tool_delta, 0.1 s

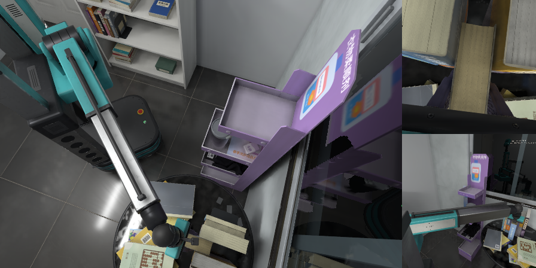R -26 1077 -44, 32 94 -11, -32 0 -95, 50. Camera 1904, 1 93 38, 100 -1 0

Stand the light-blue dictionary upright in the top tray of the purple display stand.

R513499459500501500491
